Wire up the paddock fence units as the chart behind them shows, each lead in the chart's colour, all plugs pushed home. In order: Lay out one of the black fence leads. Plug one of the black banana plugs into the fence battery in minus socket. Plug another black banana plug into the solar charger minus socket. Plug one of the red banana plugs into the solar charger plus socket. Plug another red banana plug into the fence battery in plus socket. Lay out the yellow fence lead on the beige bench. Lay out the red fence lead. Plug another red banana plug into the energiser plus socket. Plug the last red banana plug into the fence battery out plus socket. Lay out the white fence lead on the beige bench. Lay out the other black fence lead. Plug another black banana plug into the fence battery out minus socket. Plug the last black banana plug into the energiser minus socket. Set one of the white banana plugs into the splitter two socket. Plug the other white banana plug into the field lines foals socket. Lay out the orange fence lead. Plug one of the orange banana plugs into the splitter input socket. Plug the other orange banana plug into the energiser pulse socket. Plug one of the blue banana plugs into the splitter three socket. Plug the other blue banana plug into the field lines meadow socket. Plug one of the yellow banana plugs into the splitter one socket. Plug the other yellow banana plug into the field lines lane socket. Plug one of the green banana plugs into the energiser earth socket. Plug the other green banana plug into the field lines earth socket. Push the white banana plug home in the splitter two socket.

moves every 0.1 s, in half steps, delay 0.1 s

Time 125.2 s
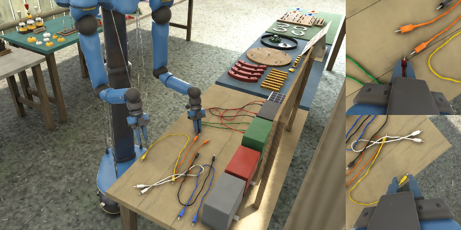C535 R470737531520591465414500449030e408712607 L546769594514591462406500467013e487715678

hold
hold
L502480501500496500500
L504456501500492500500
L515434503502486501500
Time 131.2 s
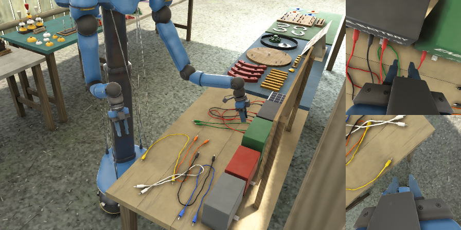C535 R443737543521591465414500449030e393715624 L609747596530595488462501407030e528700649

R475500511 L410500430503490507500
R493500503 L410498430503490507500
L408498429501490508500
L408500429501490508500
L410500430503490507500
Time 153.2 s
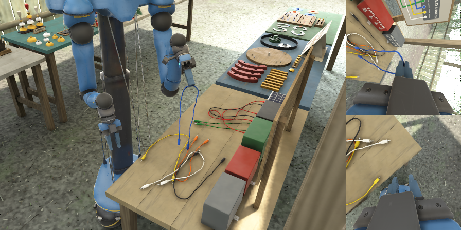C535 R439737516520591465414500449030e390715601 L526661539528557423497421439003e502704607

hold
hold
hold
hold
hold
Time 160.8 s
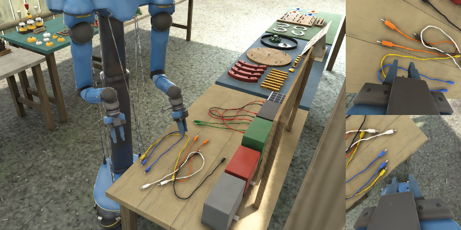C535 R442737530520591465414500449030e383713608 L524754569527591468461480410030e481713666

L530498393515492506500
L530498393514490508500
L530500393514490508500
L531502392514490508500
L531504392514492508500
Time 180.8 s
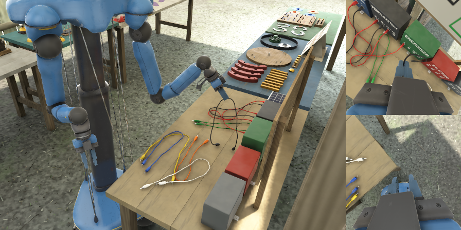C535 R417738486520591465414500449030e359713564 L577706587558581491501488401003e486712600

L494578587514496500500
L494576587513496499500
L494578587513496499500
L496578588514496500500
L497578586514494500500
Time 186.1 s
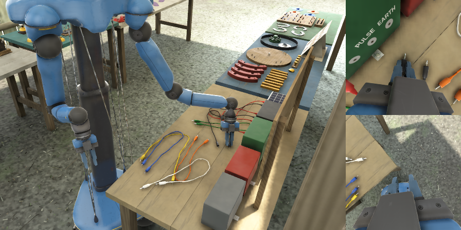C535 R417738486520591465414500449030e359713564 L587769566502591459400500494013e507704599

hold
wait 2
L501480506500496500500
L499458512500492500500
L499438519500490500500
L503426527500484500500
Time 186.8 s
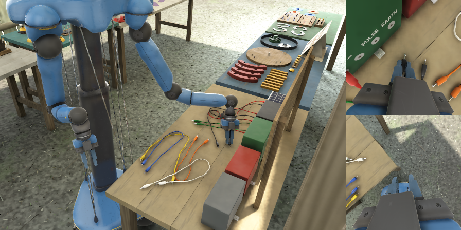C535 R417738486520591465414500449030e359713564 L587763568504591459401500490012e505705600

L517430544500472500500
L535444562502460501500
L555470578502450501500
L569492589500442500500
L573502594501436498500
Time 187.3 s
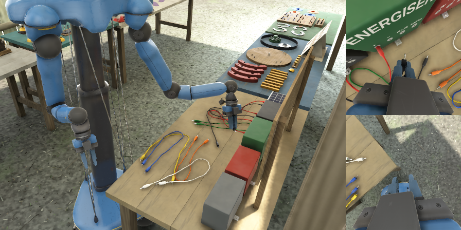C535 R417738486520591465414500449030e359713564 L594749581516592463408500461012e506705604

L571506593503436500500
L568516573503442500500
L567526548503450500500
L553532518503464500500
L537530497501480498500
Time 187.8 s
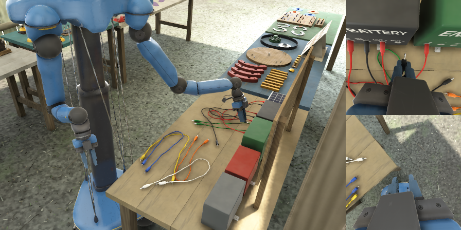C535 R417737486520591465414500449030e359713564 L613753602532592477442500418012e515699609

L519520491500492500500
L505506496500498500500
hold
hold
L498500499500500500500
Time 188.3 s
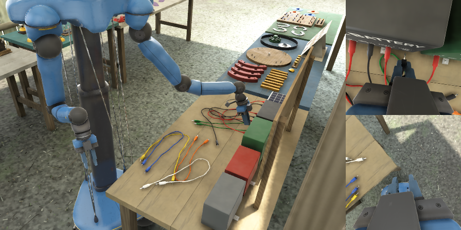C535 R417738486520591465414500449030e359713564 L618757602534592481450501413012e519696608

hold
L504502498
L510506497
L515506493499500502500
L517502490
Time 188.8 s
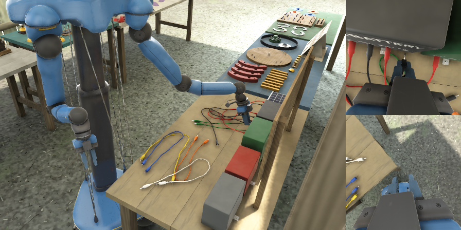C535 R417738486520591465414500449030e359713564 L620758601534592481450500413012e521694608

L521498488
L523500485
L526500484498500496500
L530498482497500493500
L533498482
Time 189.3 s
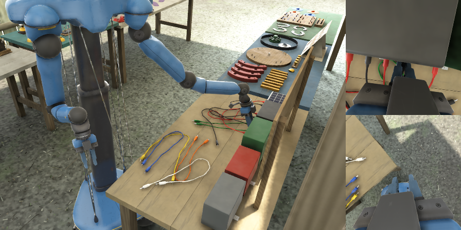C535 R417737486521591465414500449030e359713564 L623758599533592481451499413012e526690607

L529496484497500493500
L516498492497500493500
L503498500500500497500
L496498502
L496498499500500500500
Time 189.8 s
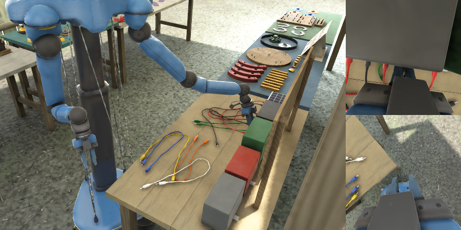C535 R417737486520591465414500449030e359713564 L624758599534592481451500413012e526690607

hold
L497498498
hold
L497498498500500500518
hold
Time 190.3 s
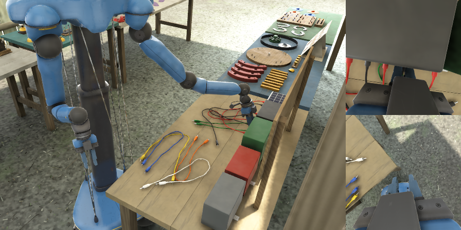C535 R417737486520591465414500449030e359713564 L624758599534592481451500413012e526690607

L496498499
hold
hold
hold
L499490502
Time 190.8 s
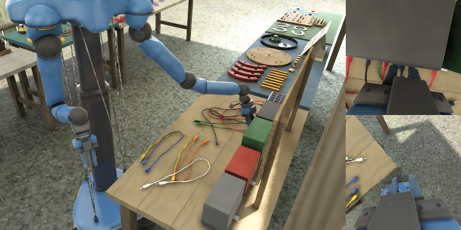C535 R417738486520591465414500449030e359713564 L624758599534592481451500413030e525691607

L499470502
L491452506
L475444514
L464446519
L466456520
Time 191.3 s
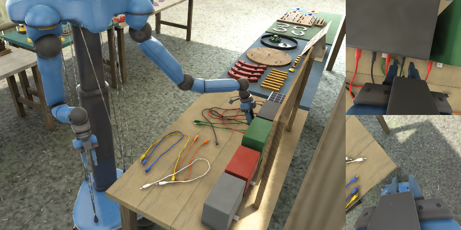C535 R417738486520591465414500449030e359713564 L621749600534592481451500413030e521694607

L475474514
L491490506
hold
hold
hold
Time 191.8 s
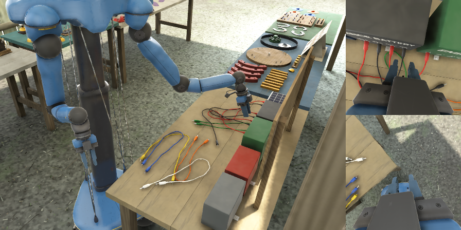C535 R417738486520591465414500449030e359713564 L616743603534592481451500413030e517697608

L474502481500518500500
L448506460500538500500
L426512442498554499500
L411516432498566499500
L403520426498572499500
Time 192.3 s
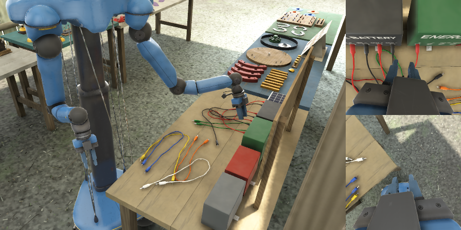C535 R417737486520591465414500449030e359713564 L607744596528592473431500428030e511702607

L402524427498572499500
L402528427500572500500
L404530431499570502500
L419526442499558502500
L437520457497544500500
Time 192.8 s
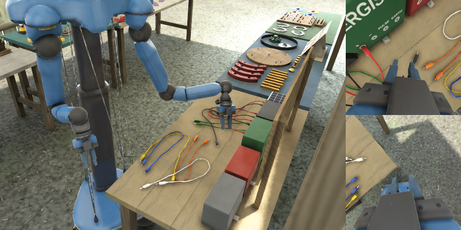C535 R417738486520591465414500449030e359713564 L578752575504592460400501492030e496709602

L466510478497524500500
L490504493500508500500
L500500500
hold
L500502500
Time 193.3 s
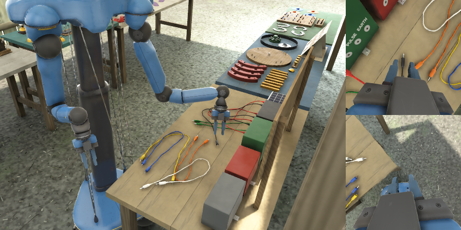C535 R417738486520591465414500449030e359713564 L572754570498592460400501508030e494710601

L498520499499494502500
L497540498499488502500
L497552498499486502500
L498554499500488500500
L498548499500492500500
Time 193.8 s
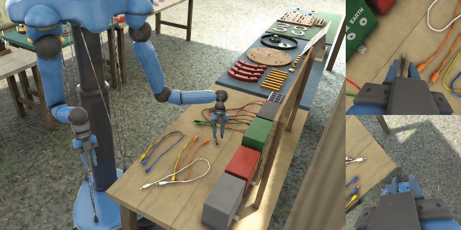C535 R417738486520591465414500449030e359713564 L571763570500591459400500500030e491711601

L500536500500498500470
L500518500500500500500
hold
hold
hold
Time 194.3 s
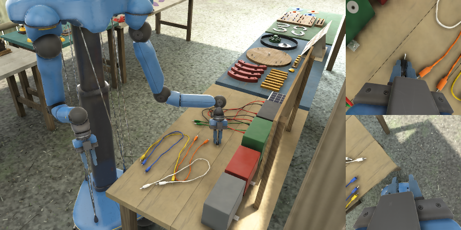C535 R417738486520591465414500449030e359713564 L571769570501591459400500497013e491711601

hold
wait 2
L500480500500496500500
L502458501500488500500
L510436503500476500500
L522428504500466500500
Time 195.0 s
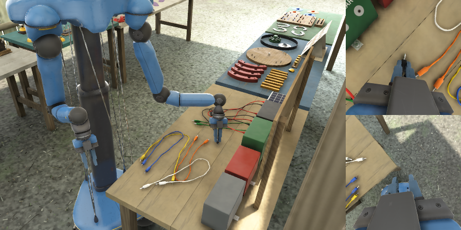C535 R417738486520591465414500449030e359713564 L572763570504591459400500491012e490711602

L543444506502452501500
L560470509502440501500
L571488511501434498500
L572496512501434498500
L572502510500434500500
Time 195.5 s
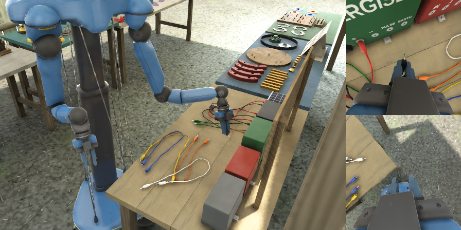C535 R417738486520591465414500449030e359713564 L584753572521592466415500448012e493710601

L571508504502438501500
L557518496503454500500
L541524490501470498500
L520518492500484500500
L506504499500496500500
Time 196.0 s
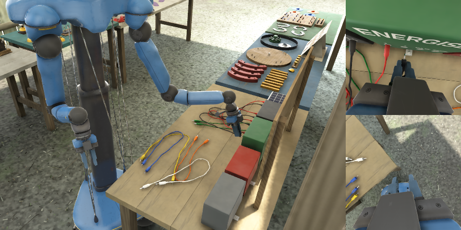C535 R417738486520591465414500449030e359713564 L601757572534592480449501414012e502706597

hold
L497498500
hold
hold
hold
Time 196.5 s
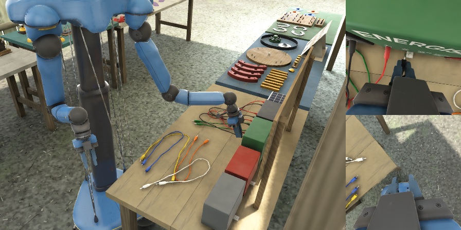C535 R417738486520591465414500449030e359713564 L601757572534592481450501413012e503706597

L500500497
L498500499
hold
hold
hold
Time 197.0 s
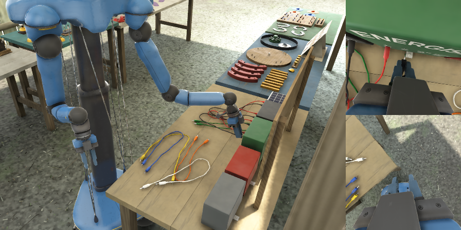C535 R417738486520591465414500449030e359713564 L601757572534592481450501413012e502706597

L506504499
L508506499499498502500
L508504499
L510500497
L513498492
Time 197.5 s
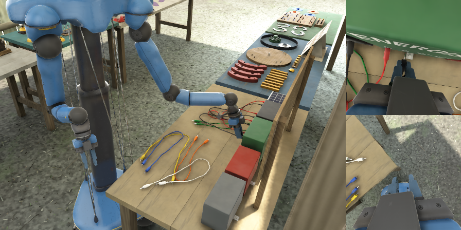C535 R417738486520591465414500449030e359713564 L603759571533592481451500413012e505705597

L517498490
L521500488
L526500484500500497500
L526500484498500496500
L529498484497500493500
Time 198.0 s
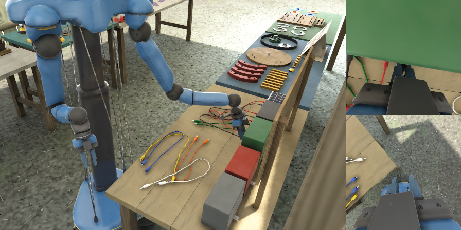C535 R417737486521591465414500449030e359713564 L607758569534592481451500413012e509702595

L525498486
L524498487
L511498495498500496500
L497500500498500499500
L494500501
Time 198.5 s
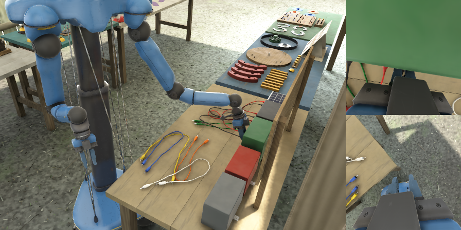C535 R417737486521591465414500449030e358713564 L607758569534592481451500413012e510702595

hold
hold
hold
L497498498500502500518
hold
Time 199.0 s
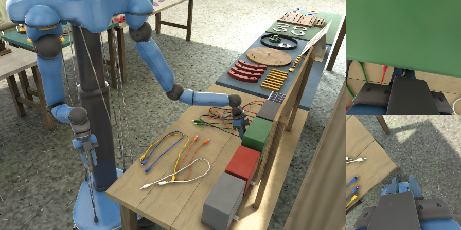C535 R417737486520591465414500449030e359713564 L607758569534592481451500413012e509702595

hold
hold
hold
L500500503
L500498503
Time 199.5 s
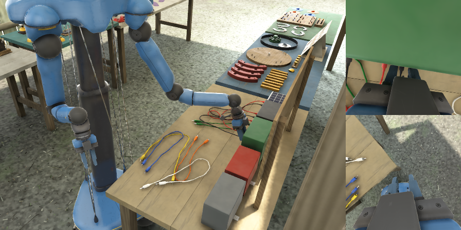C535 R417738486520591465414500449030e359713564 L607758568534592481451500413030e508703595

L494478501500510500500
L483460496500522500500
L454458475500538500500
L424466448500556500500
L405480430500564500500
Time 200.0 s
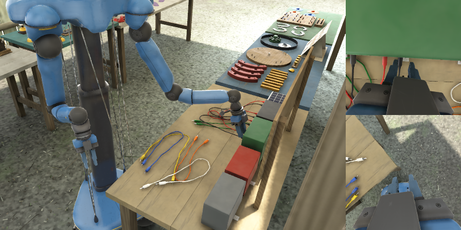C535 R417738486520591465414500449030e359713564 L602752567531592476437500422030e506704596

L398494422500566500500
L396502418500568500500
L396502418499568502500
L395502420499568502500
L394502422499568502500
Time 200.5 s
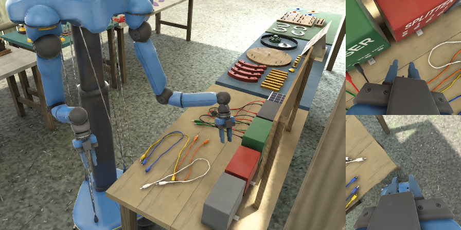C535 R417738486520591465414500449030e359713564 L575749546511592462404501473030e494709594

L393504423500566503500
L394506422500566500500
L394508422500568500500
L396508425499568502500
L398506427499568502500
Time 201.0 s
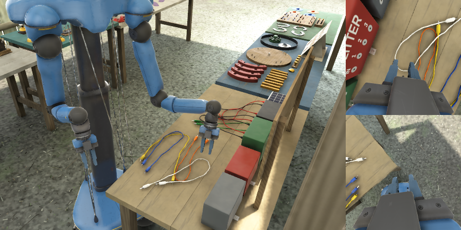C535 R417738486520591465414500449030e359713564 L544751523485592464409501541030e487710587

L396508428500566503500
L396508428500566503500
L398508427499566502500
L399508428499566502500
L405508434499564502500
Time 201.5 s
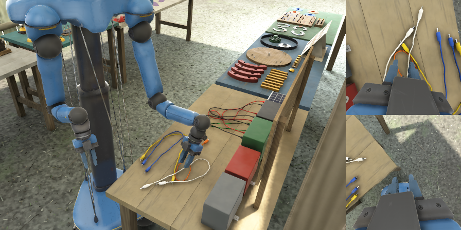C535 R417738486520591465414500449030e359713564 L518753505467592479446500584030e486708578

L420508443500554500500
L440506457500540500500
L467502477499522502500
hold
hold
